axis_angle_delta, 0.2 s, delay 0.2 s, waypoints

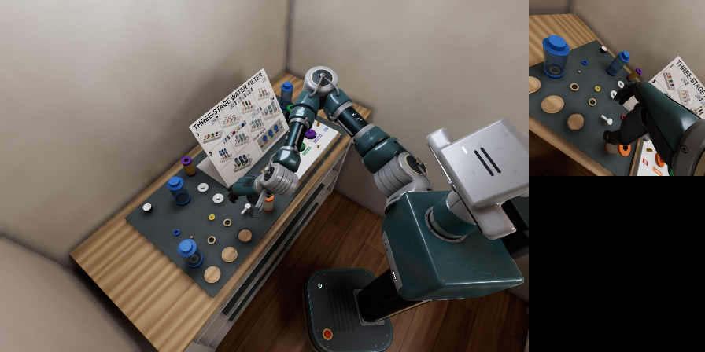R 471 -212 176, 1 -1 -100, 86 -51 1, 66, tips 15 7 124, 24 87 125, 7 87 125, -10 41 66, -22 39 59. Base. Camera 429 215 954, -2 -57 -82, -100 5 0

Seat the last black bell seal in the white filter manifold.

position: 1.2 4.4 -11.0; rotation: 0.02 0.04 1.00 6.0; gripper: 6.5; thumb: 0.0 0.1 0.0; index: 0.0 -0.1 0.0; ring: 0.0 0.0 0.0; little: 0.0 0.0 -0.1
base: 0.0 0.0 0.0
